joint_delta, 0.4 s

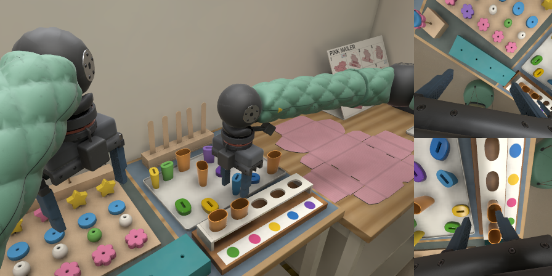R joints 76 44 -77 107 -99 96 -14, 758 -171 121, 0 0 -100, -97 24 0, 48. L joints 93 34 -83 90 92 -99 56, 858 125 273, 0 0 -100, 0 -100 0, 110. Torso joints 691. Camera 519 323 601, 45 -71 -54, -85 -53 -1

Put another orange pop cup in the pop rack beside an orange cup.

R514496497442508497275500 L500500500501500500500500
